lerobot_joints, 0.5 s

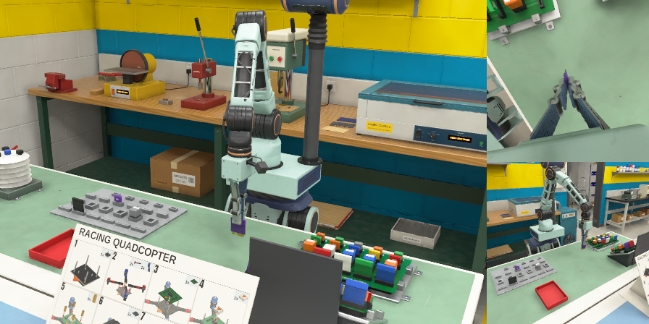R joints -7 19 14 115 -7 48 -66, 428 138 119, -1 -1 -100, 100 1 -1, 6. Torso joints 371. Base. Camera 1628 828 744, -83 -47 -32, -50 87 2
{"j1.pos": -7.0, "j2.pos": 18.6, "j3.pos": 14.4, "j4.pos": 114.9, "j5.pos": -6.6, "j6.pos": 47.7, "j7.pos": -65.6, "grip.pos": 4, "t1.pos": 371.3, "forward.pos": 0.0, "left.pos": 0.0, "turn_left.pos": 0.0}

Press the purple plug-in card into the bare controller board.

{"j1.pos": -22.1, "j2.pos": 24.5, "j3.pos": 14.9, "j4.pos": 105.9, "j5.pos": -7.9, "j6.pos": 50.9, "j7.pos": -50.0, "grip.pos": 0, "t1.pos": 371.7, "forward.pos": -0.1, "left.pos": 0.0, "turn_left.pos": 0.0}
